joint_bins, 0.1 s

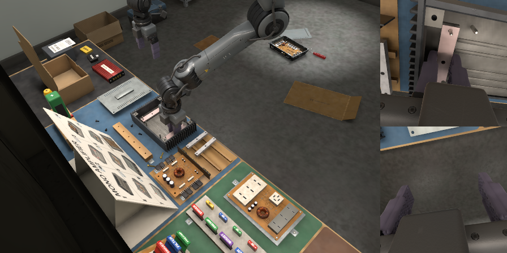R joints -53 12 -12 124 8 -70 9, 110 -220 172, 0 0 -100, 0 -100 0, 94. L joints -16 2 -28 79 10 -63 19, 247 91 30, 0 -2 -100, 1 -100 2, 19. Torso joints 767. Base. Camera 645 706 868, -40 -53 -75, -74 66 -7

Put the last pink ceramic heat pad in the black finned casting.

128 128 128 128 128 128 128 255 128 128 128 127 128 128 128 39 128 128 128 128
